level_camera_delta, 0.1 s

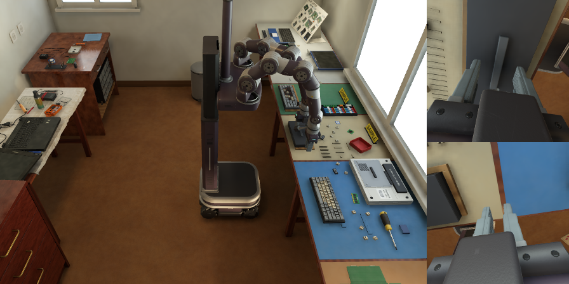R 550 1338 1469, 1 100 0, 3 0 -100, 20. L 556 1374 1685, -1 100 0, -100 -1 -3, 54. Base. Camera 1435, 0 66 75, 100 0 0

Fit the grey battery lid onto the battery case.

R500500500 L501464500500500500511 B500500500
